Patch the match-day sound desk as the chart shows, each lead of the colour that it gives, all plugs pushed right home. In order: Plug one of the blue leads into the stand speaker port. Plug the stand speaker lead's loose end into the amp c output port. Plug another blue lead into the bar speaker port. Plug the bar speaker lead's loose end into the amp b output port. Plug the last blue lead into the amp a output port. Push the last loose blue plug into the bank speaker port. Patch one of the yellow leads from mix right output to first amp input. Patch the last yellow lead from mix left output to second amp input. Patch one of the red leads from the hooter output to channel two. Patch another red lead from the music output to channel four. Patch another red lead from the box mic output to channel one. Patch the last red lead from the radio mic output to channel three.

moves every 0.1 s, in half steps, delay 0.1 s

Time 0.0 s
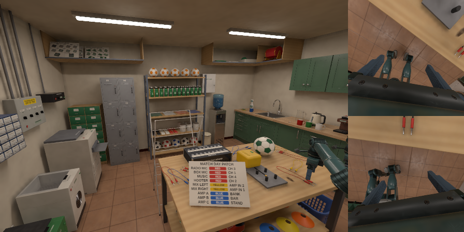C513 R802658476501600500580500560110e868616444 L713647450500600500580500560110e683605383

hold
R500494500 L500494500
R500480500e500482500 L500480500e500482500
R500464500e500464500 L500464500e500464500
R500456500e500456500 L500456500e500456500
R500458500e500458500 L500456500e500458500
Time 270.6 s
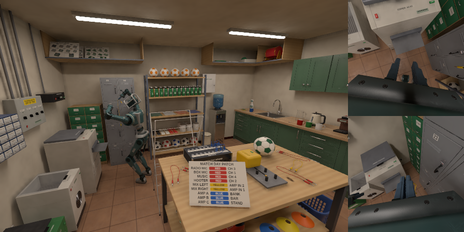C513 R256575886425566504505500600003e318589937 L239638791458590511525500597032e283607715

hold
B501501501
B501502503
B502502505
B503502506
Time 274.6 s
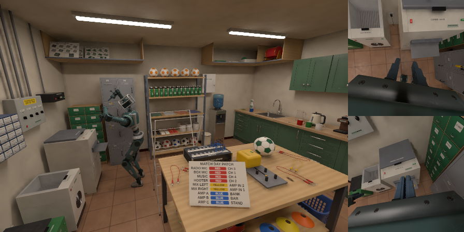C513 R228575847426566485481500598003e276589911 L235638751456590500501500600032e296607687

B503503507
B503503507
B503503507
B503503507
B503504508
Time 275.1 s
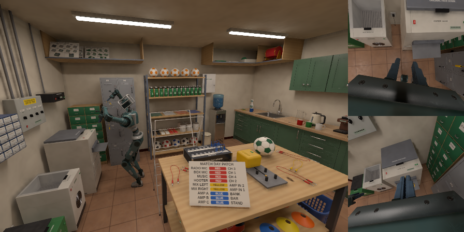C513 R225575842427566483478500598003e272589907 L235638746457590499498500600032e298607684

B504504508
B504504508
B504503508
B503503508
B503504508
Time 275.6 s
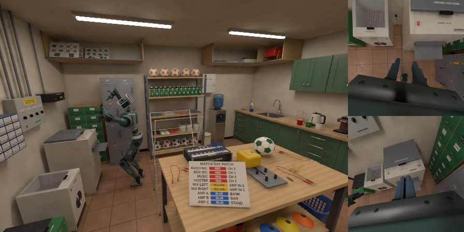C513 R222575837427566481475500597003e267589903 L235638741457590498495500600032e300607681

B504504509
B504504509
B504504508
B504504508
B504504508
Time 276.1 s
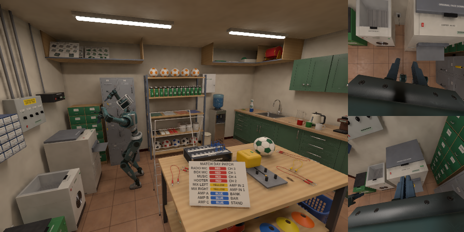C513 R220575831428566479472500596003e262589899 L236638736457590496492500600032e302607678

B503504508
B503503508
B503503508
B503503508
B503503507
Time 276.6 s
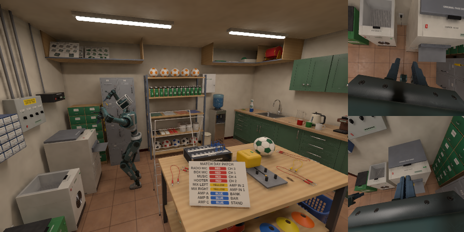C513 R218575825429566477469500595003e258589894 L236638731457590495488500599032e305607675

B503503506
B503503506
B503503506
B503503506
B502502505
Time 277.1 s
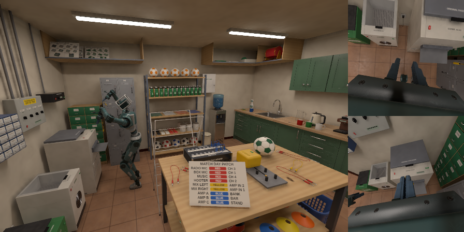C513 R216575821429566475467500594003e254589891 L237638726457590494486500599032e306607672

B502502504
B502502504
B502502504
B501501503
B501501502
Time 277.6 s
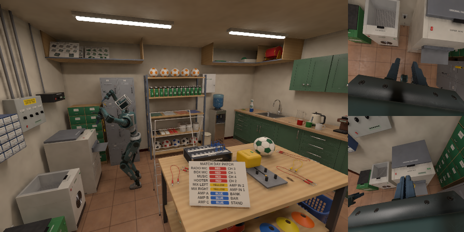C513 R215575817430566474465500594003e252589889 L237638723457590493484500599032e307607671

B501501502
hold
hold
B500500501
B501501502
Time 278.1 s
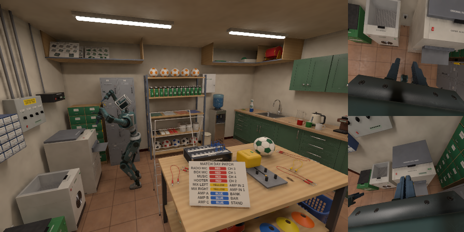C513 R214575817430566473465500594003e251589888 L237638723457590493484500599032e308607670

B501501503
B502502505
B503503507
B504504509
B505505510
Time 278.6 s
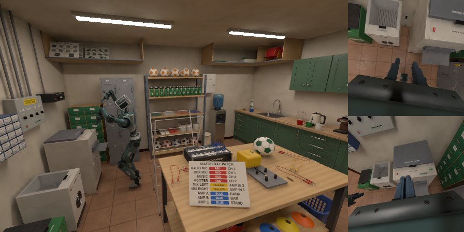C513 R213575813430566472463500593003e249589885 L238638720457590492482500598032e310607668

B505506512
B506506513
B506506514
B507507515
B507507516
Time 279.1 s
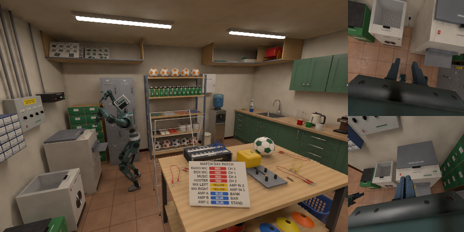C513 R210575804432566469458500591003e242589876 L240638712458590490477500597032e314607664

B507507516
B507507516
B507508516
B507508516
B507507516
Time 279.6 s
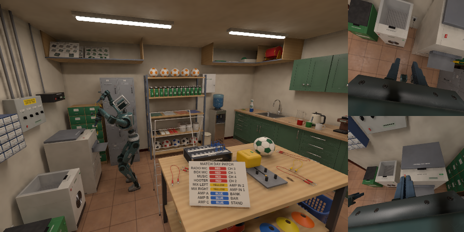C513 R207575792434566464453500588003e234589866 L243638701458590488471500596032e320607658

B507506515
B506506514
B505506513
B505506512
B505505510
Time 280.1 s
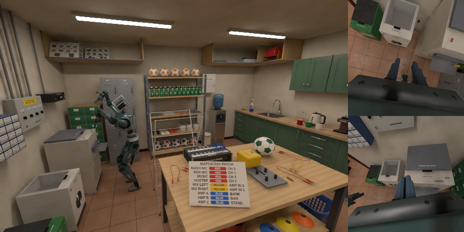C513 R206575781436566461448500585003e229589857 L246638693459590485466500594032e325607654

B504504509
B503503507
B502502505
B502501503
hold
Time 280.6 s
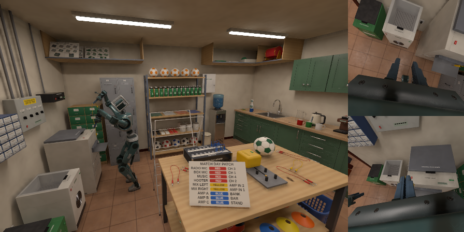C513 R205575775437566459446500584003e226589853 L248638688459590484463500593032e327607652

B500500501
hold
B500501501
B501501502
B502501503
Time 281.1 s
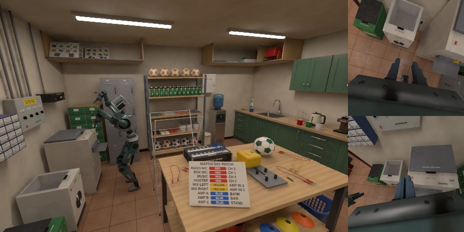C513 R205575775437566459445500584003e226589852 L248638688460590484463500593032e328607652

B502502503
B501502503
B501502504
B502502505
B503502505
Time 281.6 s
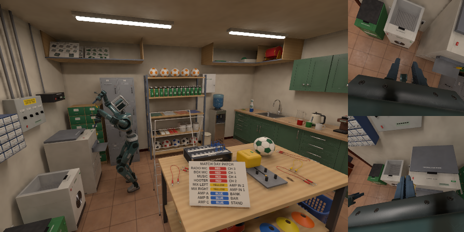C513 R205575772438566458444500583003e224589849 L249638686460590483462500592032e329607651

B503502505
B502503506
B502503507
B503503507
B503503507
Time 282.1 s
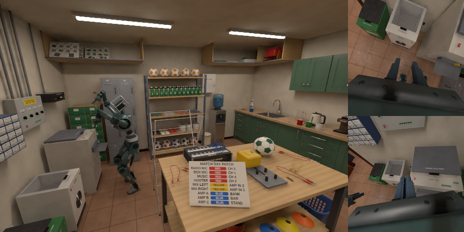C513 R204575767439566456442500582003e222589845 L250638682460590482460500591032e332607649

B503503507
B504503507
B504504508
B504504508
B503504508
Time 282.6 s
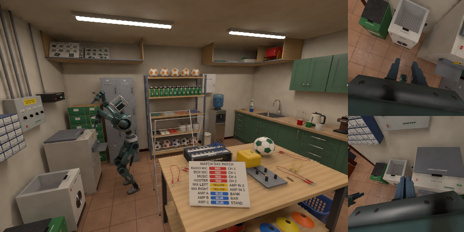C513 R204575761440566455440500580003e219589840 L252638678461590481457500590032e335607647

B503504508
B504504509
B504503509
B504503508
B504504508
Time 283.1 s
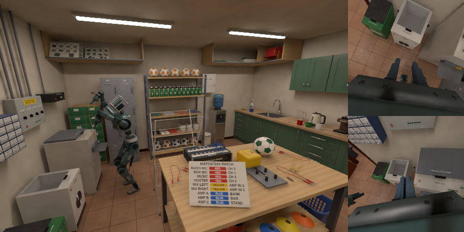C513 R203575755442566453437500578003e216589834 L255638673461590480454500589032e338607645

B504504508
B503504509
B503504508
B504504508
B504503508
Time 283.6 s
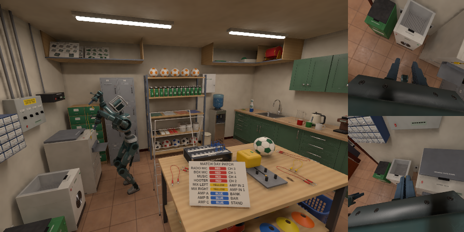C513 R204575749443566451435500576003e214589828 L258638668462590479451500587032e342607643

B503503508
B503503507
B503503506
B503503506
B503503506
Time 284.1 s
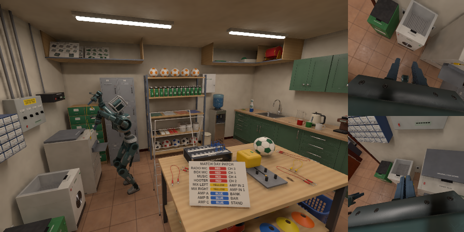C513 R204575743444566449433500574003e212589823 L260638664463590478449500586032e345607641

B502503506
B502502506
B502502505
B502502504
B502502504
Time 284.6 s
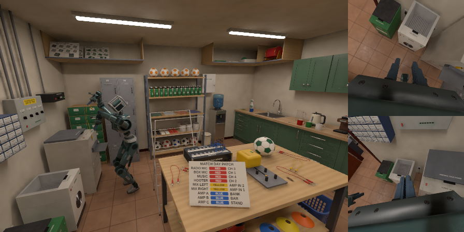C513 R204575739446566448431500573003e211589819 L262638661463590477447500585032e347607640

B502502503
B501501503
hold
B501501501
B501501501
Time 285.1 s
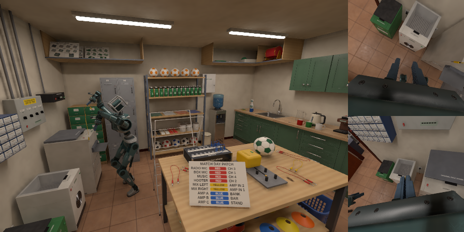C513 R204575737446566448430500572003e210589817 L263638660463590477446500584032e348607640

hold
B500500501
B501501502
B502502504
B503503506
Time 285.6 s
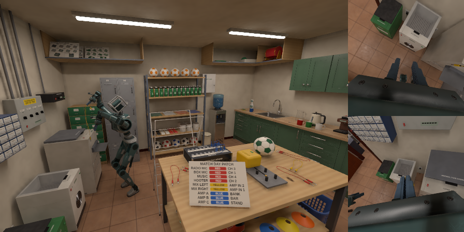C513 R204575736446566447430500571003e210589815 L263638659463590476446500584032e349607639

B503503508
B504504509
B505505511
B505506512
B506506513
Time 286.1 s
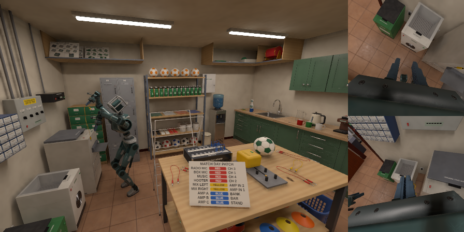C513 R205575729448566445428500569003e207589808 L267638654464590475443500582032e353607637

B506506514
B507507516
B507507516
B507507516
B507508516
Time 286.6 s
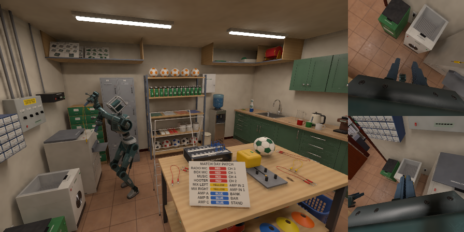C513 R207575717452566443424500565003e204589796 L272638646466590473438500579032e360607635

B507508516
B507507516
B507507516
B507507515
B506506514
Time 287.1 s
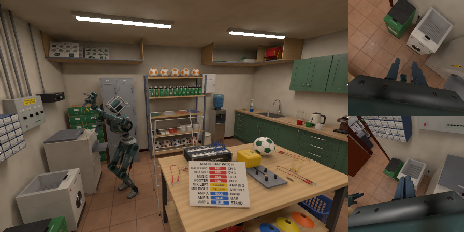C513 R209575705455566440420500560003e202589784 L279638638468590471433500575032e367607632

B506506513
B505506512
B504505511
B504504509
B504503507
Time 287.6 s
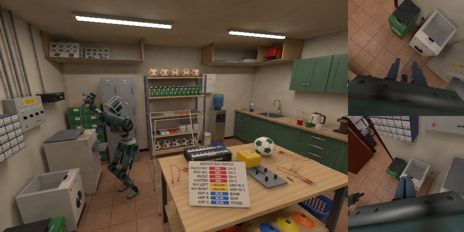C513 R212575696458566438417500556003e201589775 L285638633469590470430500571032e373607631

B503502506
B501502504
hold
hold
B501500501
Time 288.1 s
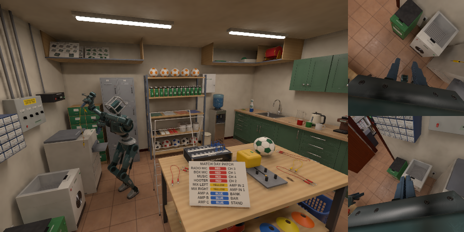C513 R213575693459566437416500555003e201589773 L287638631469590469429500570032e374607630

hold
B501501502
B501501502
B501501503
B501501504
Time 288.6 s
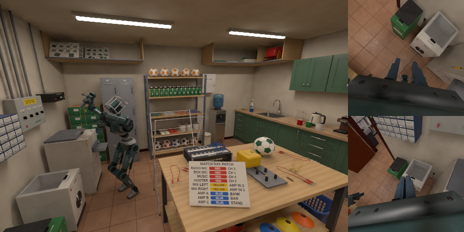C513 R213575692459566437416500554003e200589771 L287638630470590469428500570032e375607630

B502502504
B502502504
B502502505
B502503505
B503503506
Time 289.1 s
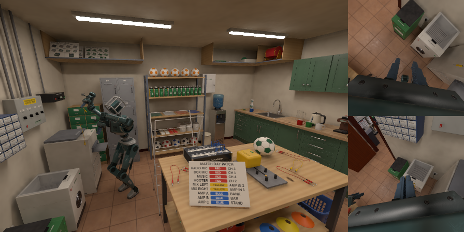C513 R214575689461566436415500553003e200589768 L289638628470590468427500569032e377607630

B503503506
B503503507
B503503507
B503503507
B503503507
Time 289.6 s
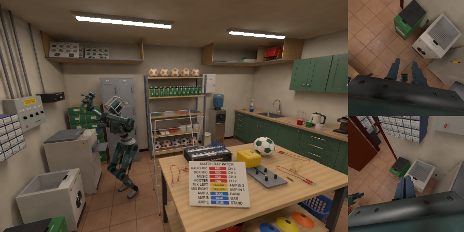C513 R216575684462566435414500550003e200589762 L293638626471590468425500567032e381607629

B504503508
B504504508
B504504508
B503504508
B503504509
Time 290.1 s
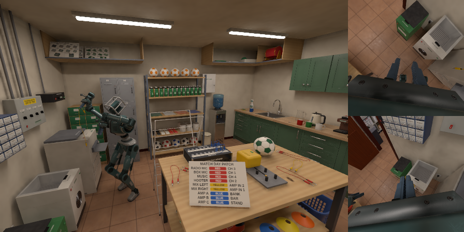C513 R218575678464566434412500548003e200589756 L297638622472590467424500564032e384607628

B504504509
B504503508
B504503508
B504504508
B504504508
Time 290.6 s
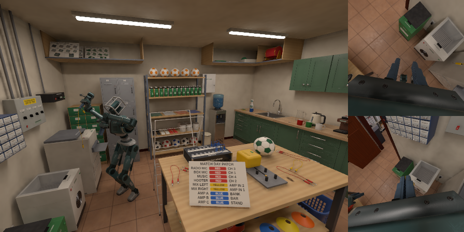C513 R220575672466566433411500545003e199589749 L301638619473590466421500562032e388607628

B503504508
B503504508
B503503508
B504503508
B503503507
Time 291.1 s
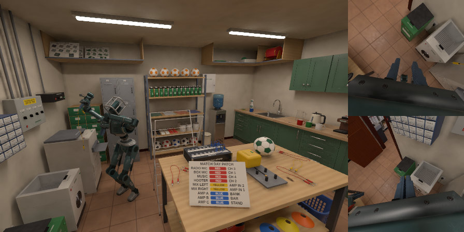C513 R223575667468566432409500542003e200589743 L305638616474590465420500559032e392607627

B503503507
B503503507
B503503506
B503503506
B502503505
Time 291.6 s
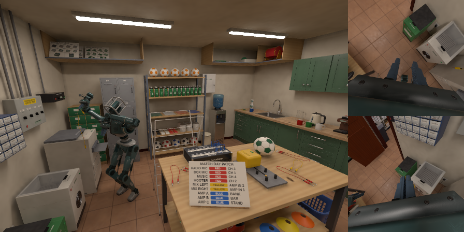C513 R225575662470566431408500540003e200589738 L309638613475590464418500557032e395607627

B502502505
B502502505
B502502504
B501501503
B501501503
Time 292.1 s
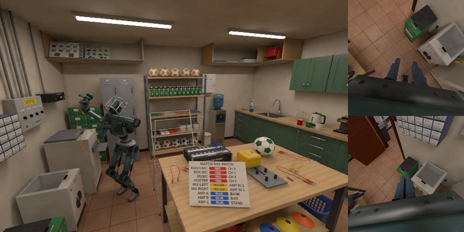C513 R227575659471566431408500538003e200589735 L311638611476590464417500556032e398607627

hold
B501501502
hold
hold
B501501502
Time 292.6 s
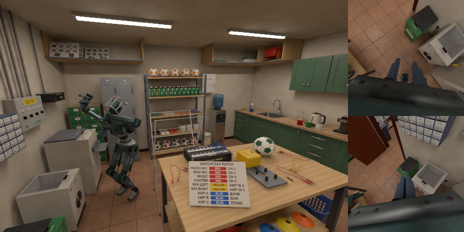C513 R227575658472566430407500537003e200589733 L312638611476590464417500555032e398607627

B503503506
B504504509
B504503506
B509506507
B519512512
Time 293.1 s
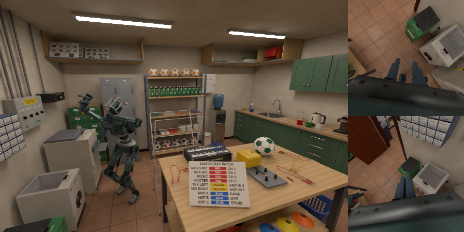C513 R230575654473566430407500536003e201589727 L315638609477590463415500553032e401607626

B525516515
B521513512
hold
B501501501
hold
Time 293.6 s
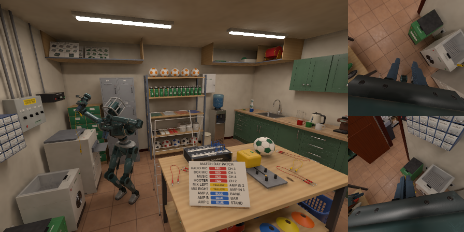C513 R233576639476566429405500532003e202589714 L321638597478590463414500550032e406607619

B501501501
B503502502
B505503503
B505503503
B506503504
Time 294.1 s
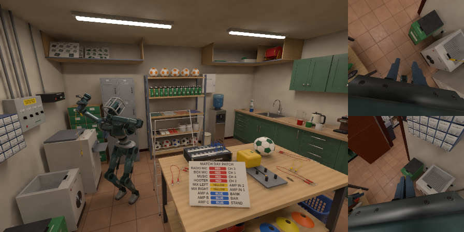C513 R234575638476566429405500531003e202589711 L321638597478590462413500550032e407607618

B506504504
B507504504
B507505504
B508505505
B508505505
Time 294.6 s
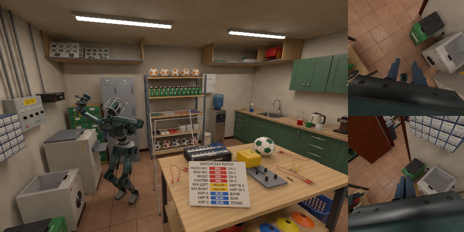C513 R236575632478566428405500530003e203589705 L324638593479590462412500548032e409607615

B508505505
B509505506
B509506506
B509506506
B509506505
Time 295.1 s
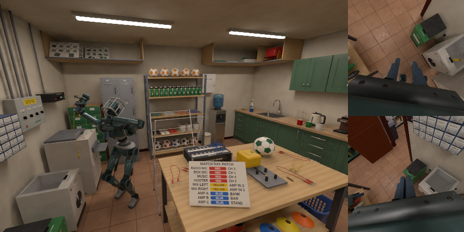C513 R238576625479566428404500528003e204589697 L327638587480590462411500546032e412607611

B509505505
B508505505
B508505506
B508505505
B508505505
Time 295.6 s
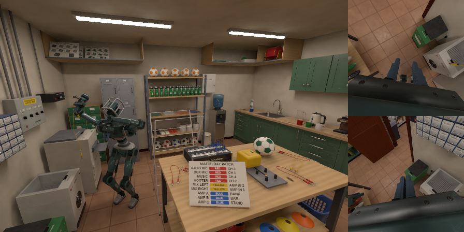C513 R241575618481566427403500526003e205589689 L331638582481590461410500545032e414607608

B507504504
B506504504
B506504504
B505503503
B504502502
